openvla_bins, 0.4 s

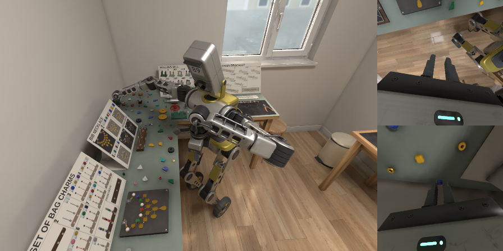R -602 -55 1402, -29 84 45, 52 53 -67, 14. L 39 128 733, 1 77 63, 33 -60 73, 24. Base. Camera 877, -1 -78 -63

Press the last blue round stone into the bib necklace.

132 80 106 128 128 128 1 128 128 128 128 128 128 56 128 128 128
